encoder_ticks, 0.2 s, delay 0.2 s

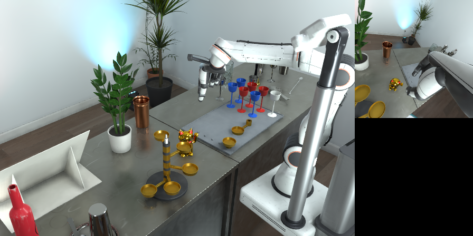R joints -27 -17 112 -54 76 57, 508 129 376, 10 15 -98, 78 -63 -1, 25, tips 21 34 177, 22 99 179, 9 61 105, -14 57 94, -31 55 84. Torso joints 585. Base. Camera -532 1072 1115, 67 -52 -53, -61 -79 0
1735,1850,3322,1435,2913,2700,25,21,34,177,22,99,179,9,61,105,-14,57,94,-31,55,84,585,0,0,2048

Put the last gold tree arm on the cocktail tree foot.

1979,1822,3393,1698,2677,2300,25,22,33,177,21,99,179,9,62,105,-14,58,93,-30,55,85,585,0,0,2048
